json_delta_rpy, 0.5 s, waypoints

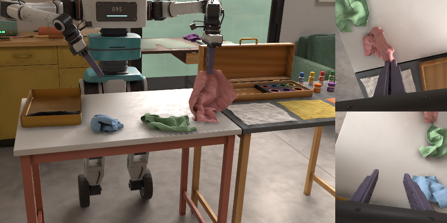R 454 -128 185, -1 54 -84, 100 2 0, 60. L 566 344 201, 1 0 -100, -100 7 -1, 2. Base. Camera 2111 -300 618, -90 27 -35, 27 96 3

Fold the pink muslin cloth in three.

{"right": {"position": {"x": 2.0, "y": 25.4, "z": 0.0}, "rotation": {"roll": 11.7, "pitch": 0.4, "yaw": 0.0}}, "left": {"position": {"x": -27.4, "y": -23.4, "z": 80.0}, "rotation": {"roll": 0.0, "pitch": 0.4, "yaw": 4.3}, "grip": 0.00}}
